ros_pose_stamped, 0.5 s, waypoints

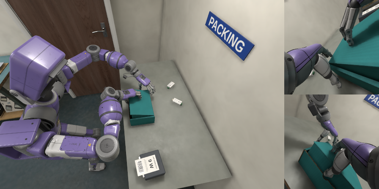R 512 99 122, 21 9 -97, 90 37 23, 72, tips 15 4 125, 21 91 125, 4 91 125, -13 91 122. L 620 183 86, 14 -15 -98, -71 67 -20, 96, tips 15 11 123, 21 -97 127, 4 -103 125, -13 -104 122. Base. Camera 521 -446 848, 7 62 -78, 99 -15 -4
right_pose: {position: {x: 0.5120, y: 0.0993, z: 0.1216}, orientation: {x: 0.555, y: 0.824, z: 0.096, w: 0.065}}
right_gripper: {position: 0.0719}
right_thumb: {thumb_x: 0.0149, thumb_y: 0.0042, thumb_z: 0.1247}
right_index: {index_x: 0.0211, index_y: 0.0913, index_z: 0.1254}
right_middle: {middle_x: 0.0039, middle_y: 0.0908, middle_z: 0.1250}
right_ring: {ring_x: -0.0126, ring_y: 0.0906, ring_z: 0.1216}
left_pose: {position: {x: 0.6198, y: 0.1830, z: 0.0861}, orientation: {x: -0.393, y: 0.914, z: -0.096, w: 0.037}}
left_gripper: {position: 0.0957}
left_thumb: {thumb_x: 0.0153, thumb_y: 0.0108, thumb_z: 0.1235}
left_index: {index_x: 0.0214, index_y: -0.0966, index_z: 0.1266}
left_middle: {middle_x: 0.0043, middle_y: -0.1033, middle_z: 0.1248}
left_ring: {ring_x: -0.0128, ring_y: -0.1044, ring_z: 0.1219}
base: {forward: 0.0000, left: 0.0000, turn_left: 0.000}

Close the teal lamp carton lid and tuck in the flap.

right_pose: {position: {x: 0.5064, y: 0.0994, z: 0.1056}, orientation: {x: 0.556, y: 0.830, z: -0.040, w: -0.026}}
right_gripper: {position: 0.0672}
right_thumb: {thumb_x: 0.0147, thumb_y: 0.0064, thumb_z: 0.1247}
right_index: {index_x: 0.0211, index_y: 0.0873, index_z: 0.1263}
right_middle: {middle_x: 0.0038, middle_y: 0.0890, middle_z: 0.1260}
right_ring: {ring_x: -0.0125, ring_y: 0.0908, ring_z: 0.1216}
left_pose: {position: {x: 0.6178, y: 0.2069, z: 0.1533}, orientation: {x: -0.392, y: 0.916, z: -0.081, w: -0.035}}
left_gripper: {position: 0.0841}
left_thumb: {thumb_x: 0.0154, thumb_y: 0.0036, thumb_z: 0.1244}
left_index: {index_x: 0.0213, index_y: -0.0959, index_z: 0.1253}
left_middle: {middle_x: 0.0043, middle_y: -0.0965, middle_z: 0.1253}
left_ring: {ring_x: -0.0127, ring_y: -0.0981, ring_z: 0.1218}
base: {forward: 0.0000, left: 0.0001, turn_left: 0.000}
